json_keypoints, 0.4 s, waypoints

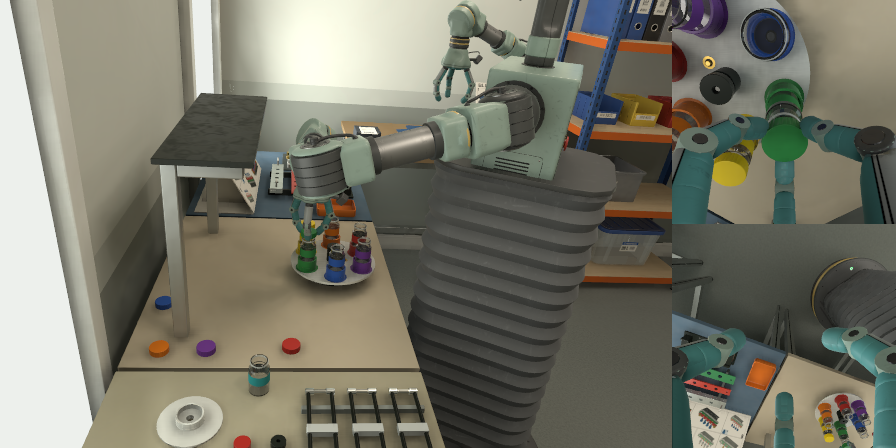R 294 -428 1222, 0 0 -100, -40 92 0, 73, tips 0 -44 146, 39 22 146, -38 22 146. L 445 214 967, 1 1 -100, -32 95 1, 32, tips 0 24 146, 19 -12 145, -23 -12 145. Base. Camera -58 1203 1539, 36 -82 -44, -90 -43 7
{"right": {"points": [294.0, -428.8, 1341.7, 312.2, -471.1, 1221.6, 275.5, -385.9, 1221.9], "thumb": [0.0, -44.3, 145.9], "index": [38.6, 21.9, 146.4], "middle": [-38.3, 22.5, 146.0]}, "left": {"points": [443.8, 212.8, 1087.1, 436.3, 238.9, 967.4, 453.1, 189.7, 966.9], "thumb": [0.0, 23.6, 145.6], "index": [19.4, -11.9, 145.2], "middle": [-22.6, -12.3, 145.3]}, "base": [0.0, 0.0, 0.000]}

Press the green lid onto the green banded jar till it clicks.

{"right": {"points": [293.8, -428.9, 1341.7, 312.2, -471.2, 1221.6, 275.3, -385.7, 1221.9], "thumb": [0.0, -45.0, 146.0], "index": [39.7, 22.6, 146.4], "middle": [-38.2, 22.1, 146.0]}, "left": {"points": [442.8, 211.7, 1071.1, 438.0, 231.8, 951.4, 450.1, 196.3, 950.8], "thumb": [0.0, 3.8, 136.1], "index": [-3.3, 1.5, 132.2], "middle": [0.8, 2.1, 132.3]}}
